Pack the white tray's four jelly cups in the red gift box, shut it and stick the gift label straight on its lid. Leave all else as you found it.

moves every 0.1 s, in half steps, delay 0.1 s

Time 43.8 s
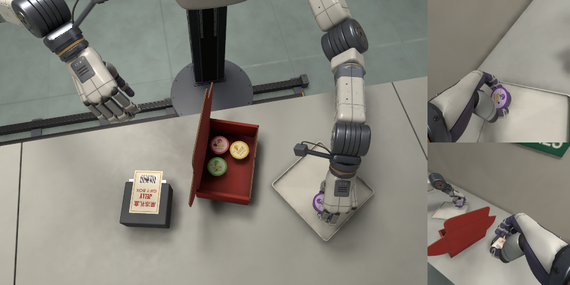C569 R455646329540592501534486407032t515523624i521571625m504570625r487571621l473573609e369642399 L567703287507600499510501599044t515484624i524425625m506425625r490458556l478459552e588672390

L417450536501532499500
L409462538501534501500
L406476541501536501500
L402486542501536501500e489504497
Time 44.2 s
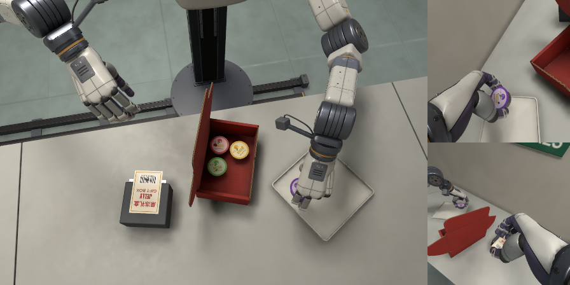C569 R455646329540592501534486407032t515523624i521571625m504570625r487571621l473573609e369642399 L548694295507600497534500594044t515484624i524425625m506425625r490458556l478459551e586673389

L400494544500536500500
R500500500 L402496542500536500500
L405502542501534501500
L407504540501528501500
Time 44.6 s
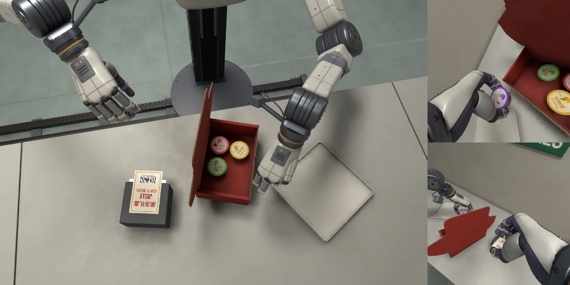C569 R455646329540592501534486407032t515523624i521571625m504570625r487571621l473573609e369642399 L527693304506600496557500582044t515484624i524425625m506425625r490458556l478459551e582675388

L422506534500522500500
L439506526500516500500
L467506515
L489502505501502501500
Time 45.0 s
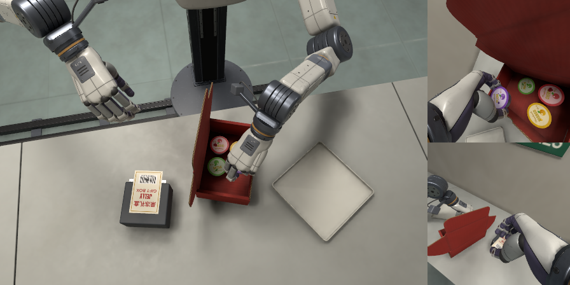C569 R455646329540592501534486407032t515523624i521571625m504570625r487571621l473573609e369642399 L514694310506600495567500575044t515484624i524425625m506425625r490458556l478459551e577677387

hold
hold
hold
hold
L501516499
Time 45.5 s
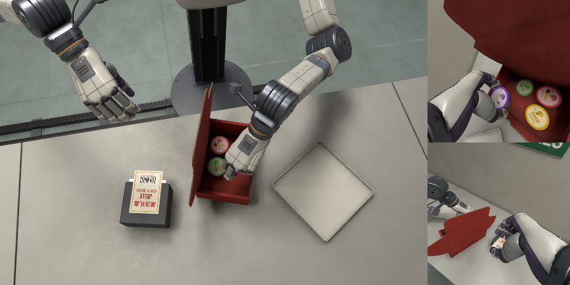C569 R455645329540592501534486407032t515523624i521571625m504570625r487571621l473573609e369642399 L514694310505600495567500574044t515484624i524425625m506425625r490458556l478459551e577677387

L504536499
L504552499
L503558500
L501558501
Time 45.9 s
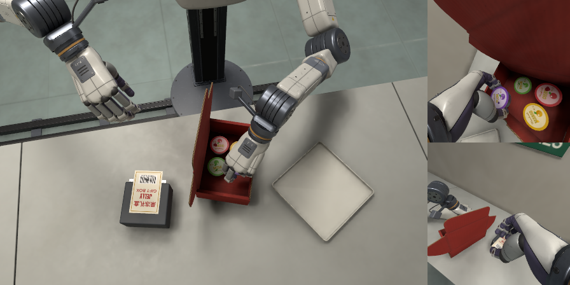C569 R455645329540592501534486407032t515523624i521571625m504570625r487571621l473573609e369642399 L515703310505600496567500575044t515484624i524425625m506425625r490458556l478459551e578681390

L500552500
L500542500
L500534500
L500524500
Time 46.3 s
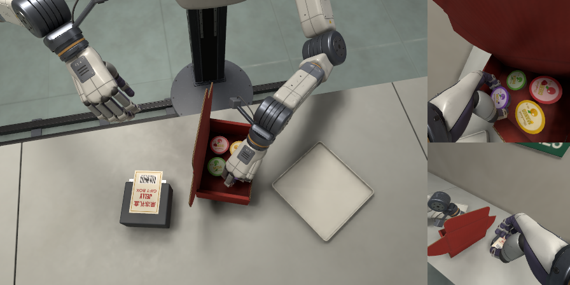C569 R455645329540592501534486407032t515523624i521571625m504570625r487571621l473573609e369642399 L515713310505600496567500575044t515484624i524425625m506425625r490458556l478459551e577686392

L500516500t500493499i499503500m500503500r500499500
L500508500t500498500i500501500m500501500
Lt500501500i500499500m500499500r500501500
L500500500t500503500i500497500m500497500r500501500
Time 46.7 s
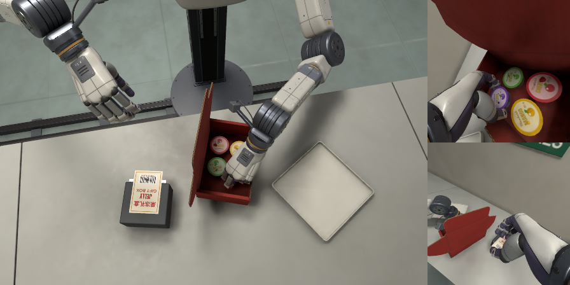C569 R455645329540592501534486407032t515523624i521571625m504570625r487571621l473573609e369642399 L515716310505600495567500575045t515485624i524425625m506425626r490458556l478459551e577687392

Lt500505500i500495500m500495500
Lt500509500i500490500m500490500r500501504l500501501
Lt500506500i500492500l501502506
Lr500501507
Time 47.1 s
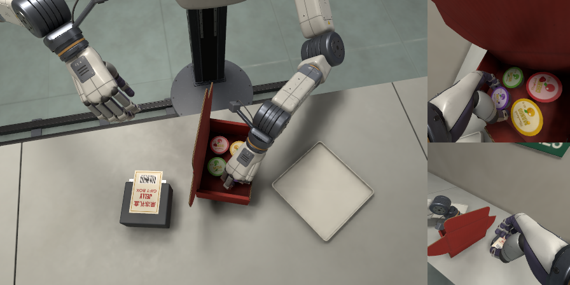C569 R455645329540592501534486407032t515523624i521571625m504570625r487571621l473573609e369642399 L515716310505600495567500575061t514492624i524416625m506416626r490459559l478459552e577687392

Lt501500500l500501503
Lr500499503l500500502
Lr500500502l500500502
Lr500500502
hold
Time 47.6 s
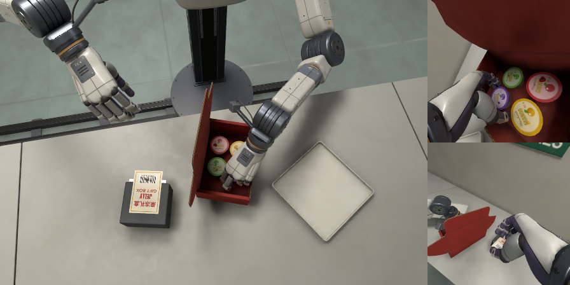C569 R455645329540592501534486407032t515523624i521571625m504570625r487571621l473573609e369642399 L515716310505600495567500575064t515493624i524414625m506414625r490460565l478461558e577687392

Ll500500501
hold
Rt500506500i500496500m500495500r500495500l500495500 L500496500
L500480500
Rt500506500i500496500m500494500r500495500l500495500 L500458500t500494500i500506500m500506500
Rt500505500i500496500m500494500r500495500l500495500 L501438504500498500500t500488500i500512500m500512500
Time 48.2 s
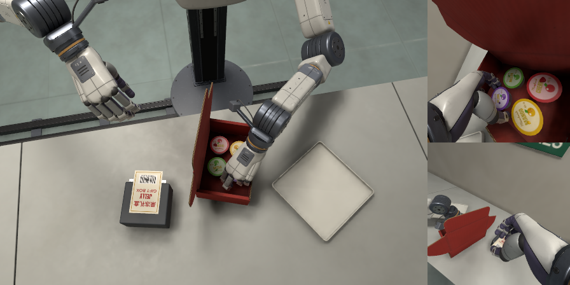C569 R455646329540592501534486407023t515528624i521567625m504566626r487566621l473569609e369642399 L515713310505600496567500575064t515493624i524414625m506414625r490460566l478461560e578685392

Rt500504500i500496500m500494500r500495500l500495500 L500426511500494500500t500488500i500512500m500512500
Rt500505500i500496500m500494500r500495500l500495500 L502428525501484504500t500489500i500505500m500507500
Rt500505500i500496500m500494500r500495500l500496500 L504438541503474509500t500497500i500505500m500505500
Rt500505500i500496500m500494500r500495500l500496500 L506460564504464510500t500498500e529510516
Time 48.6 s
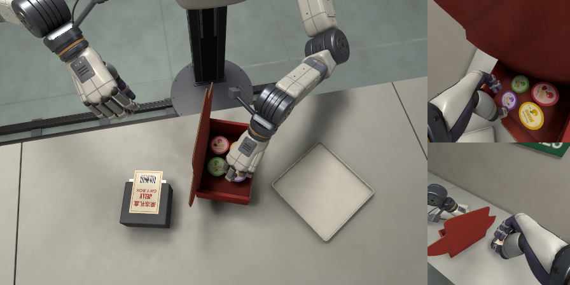C569 R455646329540592501534486407013t515533625i521563625m504559626r487561621l473563609e369642399 L515700312504600496562501578039t515480624i524426625m506426626r490460566l478461560e579682390

Rt500505500i500496500m500494500r500495500l500496500 L507478582507456513500i500502500
Rt500505500i500496500m500495500r500495500l500496500 L509494592508454514500t500492499i499504500m500504499r500500498l501500499
Rt500505500i500495500r500495500l500495500 L508506595510456516500t500498500i500502500m500502500r500500499l501500500
Rt500504500i500495500l500495500 L509512584508462514500i500500499m500499500r500500501
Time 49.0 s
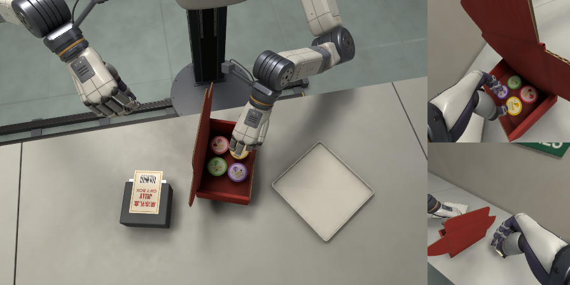C569 R455645329540592501534486407001t515539625i521558625m504552626r487554622l473558609e369642399 L516694329495600499536502593032t515477624i524430625m506430625r490460566l478461559e585686395

Ri500495500 L507512568507470513500i500498500m500498500r500500501
Rt500502499i500499500m500499499 L504508538506484509500m500499500
Rt501508497i500497498m500498498
Rt501513495i499494497m501497498 L500502500
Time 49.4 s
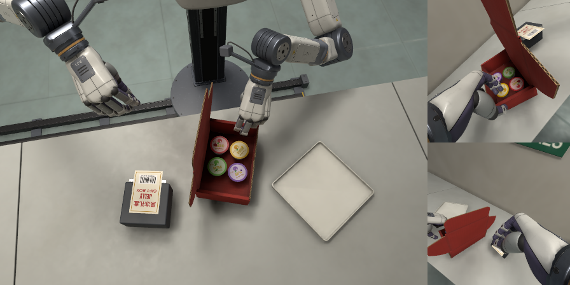C569 R455645330540592501534486407000t515542625i521554626m504550625r487551622l473553609e369642399 L517696343486599501515501599032t515476624i523429625m506430625r490460566l479461560e588694402

Rt501513495
Rt500503499i500498500m500499500 L500502500
L500514500
L497528500t500495500i500505500m500505500
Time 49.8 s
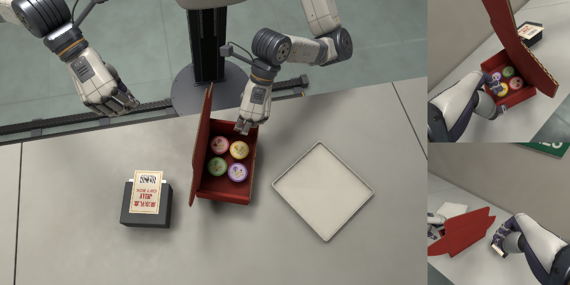C569 R455645329540592501534486407000t515544624i521554626m504550625r487551622l473553609e369642399 L517696343486599502516500599032t515476624i523429625m506430625r490460566l479461560e588694403

L497536500
L500536500t500495500i500505500m500505500
L500532500t500495500i500505500m500505500
L500524500i500505500m500505500
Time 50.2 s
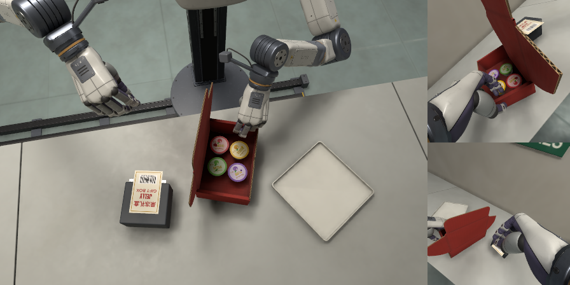C569 R455646329540592501534486407000t515544624i521554626m504550625r487551622l473553609e369642399 L517704343486599502516500599021t515471624i523435625m506435625r490460566l479461560e588697406

L500512500t500496500i500505500m500505500
L500504500t500496500i500506500m500505500
Lt499495500i500506500m500505500
Lt499495500i500506500m500505500
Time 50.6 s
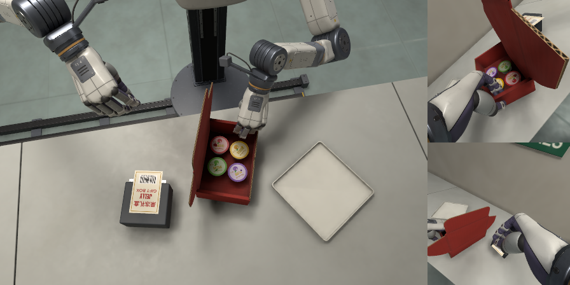C569 R455645329540592501534486407000t515544624i521554626m504550625r487551622l473553609e369642399 L517706343486599502516500599009t516466625i524442626m506442626r490460566l479461560e589698407

Lt500497500i500501500m500500499
Lt501491497i499505498m500505498r500500499l500500499
Lt502481492i498510495m499509495r500500497l500500497
Lt503475489i497514494m499513494
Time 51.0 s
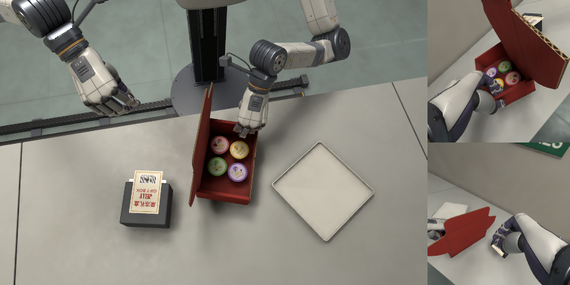C569 R455645329540592501534486407000t515544624i521554626m504550625r487551622l473553609e369642399 L517706343486599502516500599006t515464625i524443626m507443625r490460565l479461559e589698407

R503498500500500503500 Lr500500497l501500497
R525492503501504507500 L504496499500504500500r500500497
R551484506501508513500 L509494497500510500500r500500497l501499498
R575474508500512520500 L516492493500518500500r500500497l500500498
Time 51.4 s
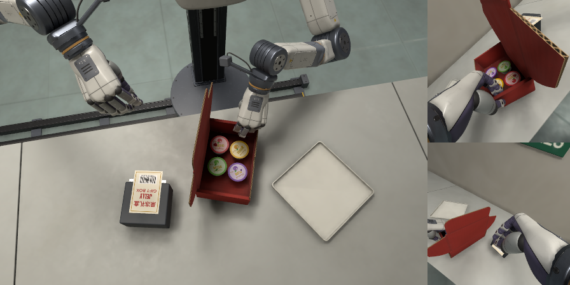C569 R459644330536593500532488406000t515544624i521554626m504550625r487551622l473553609e372640393 L517706343486599503519500598004t515463624i523444625m506444625r490460561l479461555e589698407

R590470510498514524500e572456416 L523494492500528500500
R599472510498514524500e588446415 L530496488500536500500r500499497l500500498
R602478513500514523500e597442422 L533496485500542500500
R603490514501512518500e601448432 L533498482499546501500
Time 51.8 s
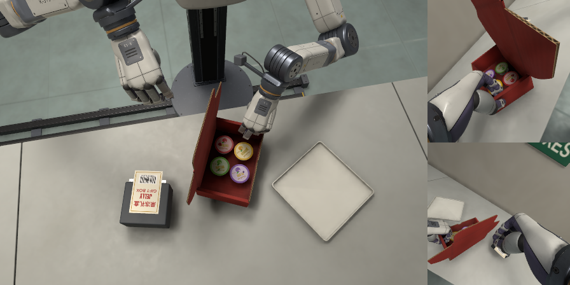C569 R479639332519598497524492403000t515544624i521554626m504550625r487551622l473553609e390630376 L523705340488599506542500591004t517463624i523443626m506445625r490459558l479460553e595694408

R603498514500508514500e601458444 L533498479499546501500i498515494m499510495r500499499l500499499
R597506514500506511500e595466455 L530498476500546500500
R593510516500506508500e592472463 L529498472500548500500
R580510514500504506500e582478473 L527498471500548500500t499475489i496514494m499509495r499499499l500499499
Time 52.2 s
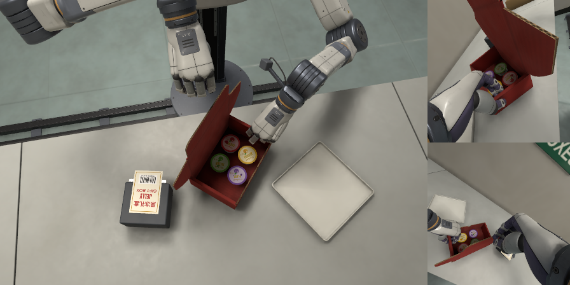C569 R499639335510599496519494402000t515544624i521554626m504550625r487551622l473553609e411622366 L530705335490599510570500571004t518463624i525443626m506446625r490459557l478459552e598689406

R566510511500504506500e568484481 L526500469500546500500
R537504506 L523500466499546499500
R511502503 L520498464497546500500
R497500500 L516498462500546500500
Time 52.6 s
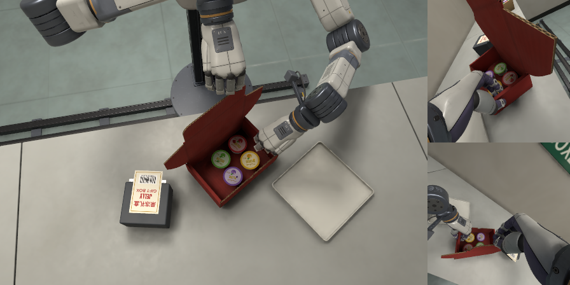C569 R509641337507600496518495402000t515544624i521554626m504550625r487551622l473553609e420619363 L535705328493599512590500544004t517463624i524443626m506446625r490458556l478458551e595684399

L512500463500546500500
L510502468499542499500
L509504472499534499500
L506504480499524499500
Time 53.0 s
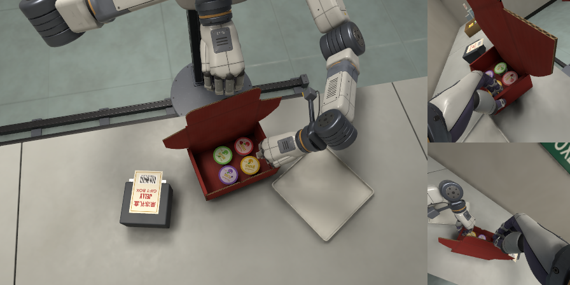C569 R508641336508600496518495402000t515544624i521554626m504550625r487551622l473553609e420620363 L538706321497599514599500516004t517463624i524443626m506446625r490458556l478458551e586676390

L503502489499514499500
L501502496
L499500499500502500500
hold
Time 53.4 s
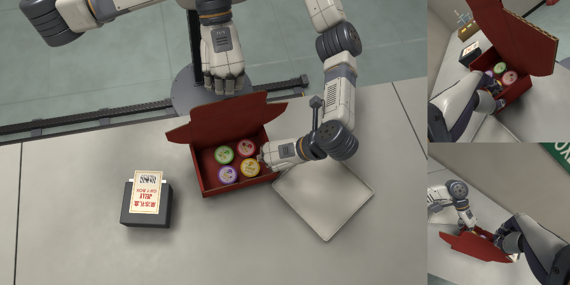C569 R508641337508600496518495402000t515544624i521554626m504550625r487551622l473553609e420620363 L538706320498599514600500510004t517463624i524443626m505446625r490458556l478458551e583674388

Lt499475489i497515494m500508496r500499500
R499502499500498500500
R499512496500492500500
R497524491500488500500
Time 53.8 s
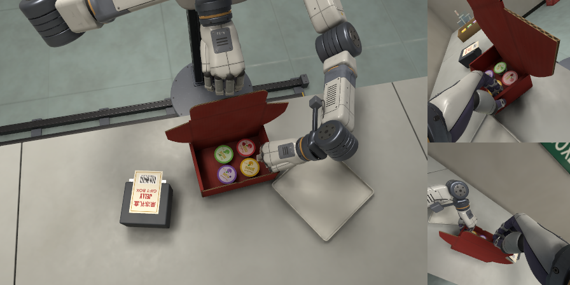C569 R508641336508600496519495402000t515544624i521554626m504550625r487551622l473553609e420620363 L538706320498599514600500510004t517463624i524443626m506445625r490457556l478458551e583674388

R497530491500488500500
R497532494500492500500
R497528497500496500500
R501522499 Lt498475489
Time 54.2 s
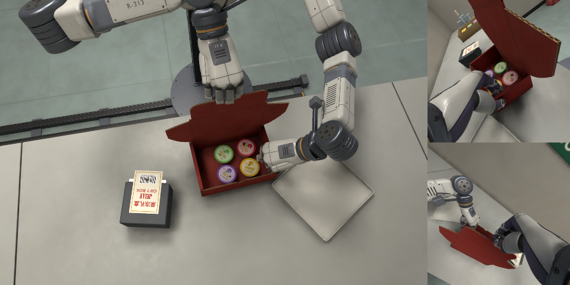C569 R507648335508600497526495404000t515544624i521554626m504550625r487551622l473553609e417625363 L538706320498599514600500510004t517463624i524443626m506445625r490457556l478458551e583674388

R503510494
R504508487t501506498i499496498m500496499r500496500l500496500
R506510477
R509510472
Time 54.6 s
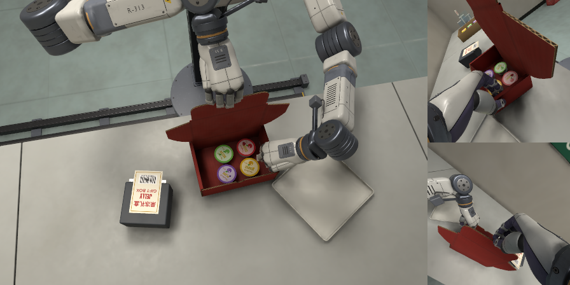C569 R508648332508600496526494404000t515544624i521554625m503549625r487548622l472550609e417626362 L538706320498599514600500510004t516463624i524443626m506445625r490457556l478458551e583674388

R510512468
R509514466
R509518469
R507522473
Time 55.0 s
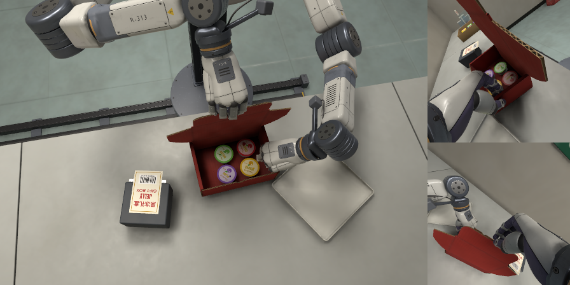C569 R510649325508600496526494404000t515544624i521554625m503549626r487547622l473549609e420627361 L538706320498599514600500510004t516463624i524443626m506445625r490457556l478458551e583674388

R507530479
R507540482e503510497
R507550479e501520496
R509558475e503528494 L501502499
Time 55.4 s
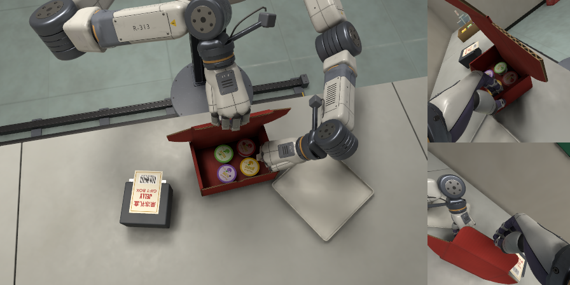C569 R511654321508600496526494404000t514546623i521555625m503550626r487548622l473549609e421629361 L538706320498599514600500510004t516463624i524443626m506445625r490457556l478458551e583674388

R509560472r501498499e503530494
R507560479e501526496
R504560490
R501560499
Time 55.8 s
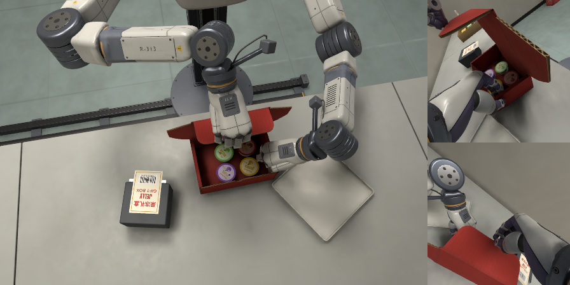C569 R513665316508600497526495404000t515545623i521555625m503549626r488546621l473549609e422635360 L538706320498599514600500510004t516463624i525443626m506445625r490457556l478458551e583674388

R498554510t501506498m501499498r500504500l500504500
R496544515t501507497i500494498 Lt498481493i497512496m500506497
R498506507t501508497r500503500 Lt499494498i499504499m500502499
R501472499t501509497i500493498m500497499 L500498500t500501500i500499500m500499500
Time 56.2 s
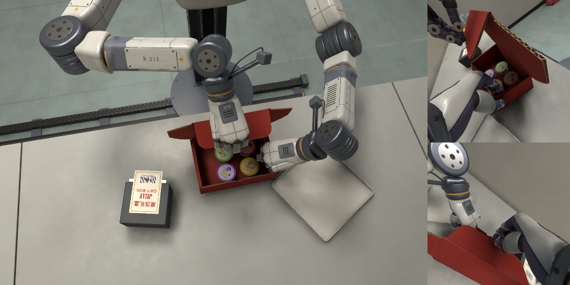C569 R512673318508600497526495404000t515546623i521555626m504550625r488550621l473553609e420638360 L538706320498599514600500510005t516464624i524443626m506445625r490457556l478458551e583674388

R501446496t501509497 L500490500t500503500i500497500m500497500
R500438500t501510496i499492497m500496498 L500482500t500504500i500495500m500495500
R500440506t501508497i499493497m501497498 L503468503500498500500t499513499i500487499m500486500r500501502l500501504
R494448508501500499500t501503499i499496498m501499499r499501500e499472504 L507458504501492501500t499511500i500489499m500488500r500502506l500501503
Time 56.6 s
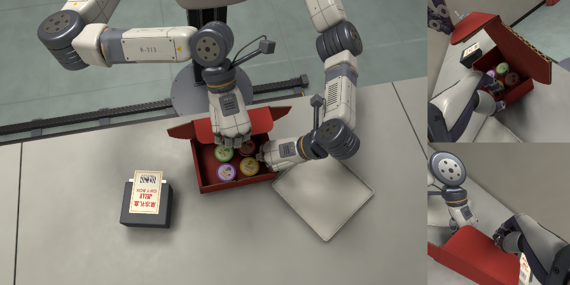C569 R512661318508600497526495404000t515546623i522554626m504550625r488550621l473553609e422633360 L538702320498599514599500510019t516470624i524436626m506437625r490458557l478459552e584673388

R475464502502502493500t500496500i500502500m500504501r499506501l499505501e473484509 L517450509503482506500t499507500r500501504l501502506
R451478495506502486500t500485501i500510501m500515502r499514501l499512501 L524450516506474509500t500501500l500500503
R427488493509504480500t499479501i500513501m500517501r500518501l500515500 L534458523507464510500r500500502l500500503
R411494494512504478500t500482501i500513500m500512499r501512500l500510500 L541462527508456511500i499500500
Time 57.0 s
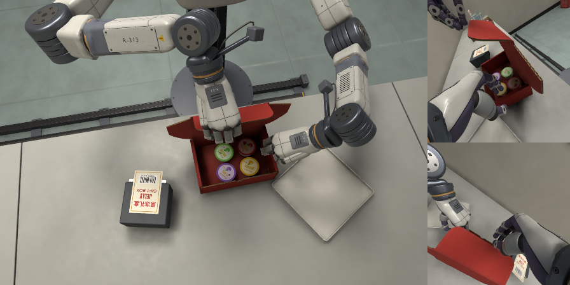C569 R503655318517599500524496403015t515533624i522563626m504563626r487563622l472564610e412633363 L543692323491598516596505528032t515477624i524429625m506430625r490459561l478460557e592673392

R404500499512506475500t500489500m500508499r500508500l501508499 L543464530510450513500r500500502
R401508501513506473500t500493500i499503499l500505500 L545464532510450513500r500500502l501500501
R404522507513506473500e401536562 L545466532510450513500r500500502e561516557
R409536510513504473500t499496500e410536568 L542466532510450513500r500500502e559510557
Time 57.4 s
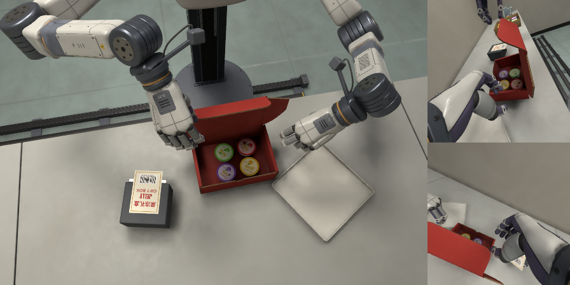C569 R484656318535593508520501402033t515522624i521570625m504571625r487571622l472572610e391641374 L552685329476596516579510561032t515477624i523429625m506430625r490459564l478460558e605678404

R421550513513504473500t500501500e417536572 L536468532511450514500l500501501
R430558515512506475500e430536571 L528470529511450514500r500501501e526506530
R445556515510504479500 L514476526510450513500r500501501e535508550
R456546512507504485500 L502480525508450514500
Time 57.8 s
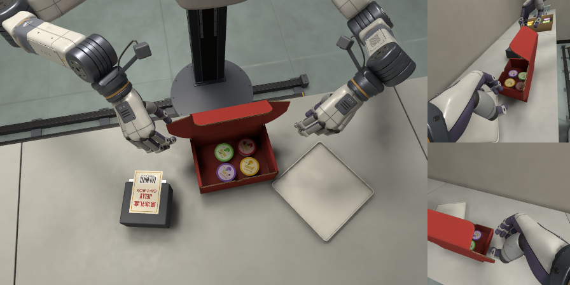C569 R469667321552584514517506402033t515523624i521570625m504571625r487571622l472573610e376648388 L557678335462592511550511586032t515477624i523429625m506430625r490460566l478461559e614680415

R476526507504502490500 L494486525508450514500
L488486522510450513500
L484486521510450513500
L481486521511450514500
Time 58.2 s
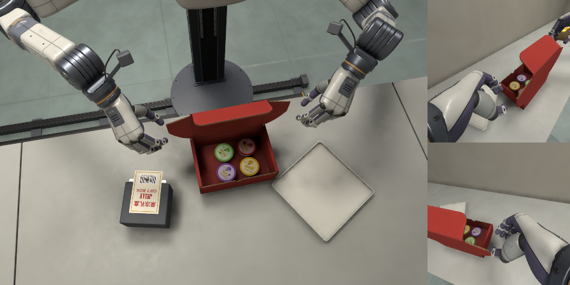C569 R466670322556582515517507402033t515523624i521570625m504571625r487571622l472573610e373649392 L554675340451587500515508599032t515477624i523429625m506430625r490460566l478461559e618681422

L483484522510452513500
L484486521508454511500
L487490518508460511500
L488492514507470510500
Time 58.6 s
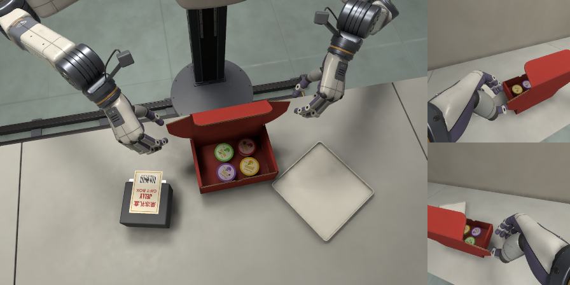C569 R466670322556582515516507402033t515523624i521570625m504571625r487571622l472573610e373649392 L551671344445583488481502598032t515477624i523429625m506430625r490460566l478461559e619682424

L493494507503484506500
L499498501501494501500
L500500500
hold
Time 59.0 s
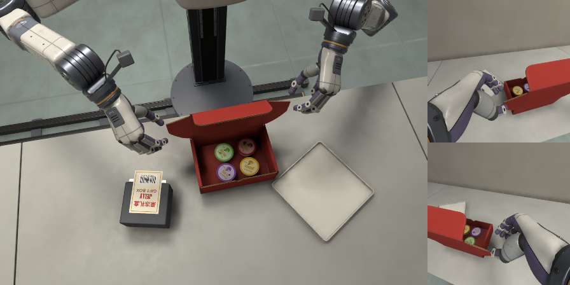C569 R466670322556582515516507402033t515523624i521570625m504571625r487571622l472573610e373649392 L550671345444582485473500596032t515477624i523429625m506430625r490460566l478461559e618682423

R500500503 L500502500
R503504514500504500500 L500506503500504500500
R505508526500506500500 L497512506500508500500
R509516533500508500500 L491520506500508500500
R517522531500506500500t500505500i500496500m500495500r500494500l500496500 L486526503500508500500t500496500i500503500m500505500
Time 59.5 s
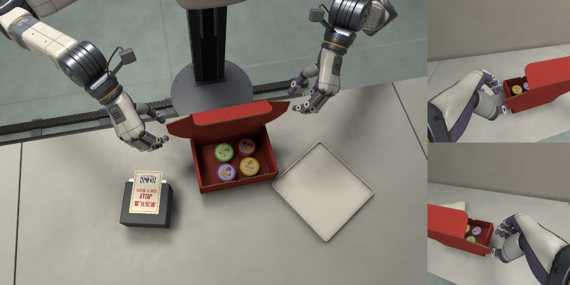C569 R467672326556582513514507401033t515523624i521570625m504571625r487571622l472573610e372649394 L549672346444582487477500597032t515477624i523429625m506430625r490460566l478461559e618683424

R521530522500504500500 L482530498
R522534512t500505500i500496500m500495500r500494499l500495500 L482530495t500496500i500504500m500505500
R520530506t500504500i500496500m500495500r500494499l500494500 L483524497t500496500i500503500m500505500
R515522504t500504500i500496500m500495500r500494500l500494500 L487518498i500504500m500505500
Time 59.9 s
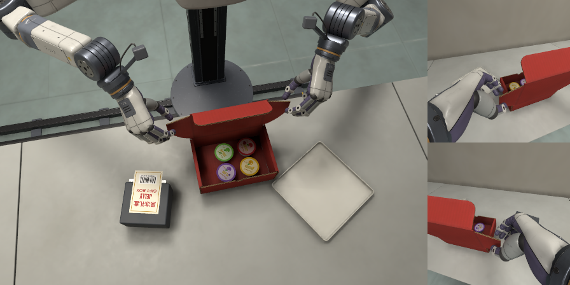C569 R471678330556582512511507401022t515528624i521566625m504565626r487565622l472568610e372651394 L546678345444582488480500598023t515472624i523433625m506435625r490460566l478461559e617686425

Rt500504500i500496500m500494500l500494499 Lt500496500i500504500m500505500
Rt500504500i500495500m500494500r501495500l500493500 Lt500497500i500504500m500505500
R500500500t500504500i500495500m500494500r500494500l500494500 L500500500t500496500i500504500m500505500
Rt499504500i500495500m500494500r500494500l500495500 Lt500496500i500504500m500505500
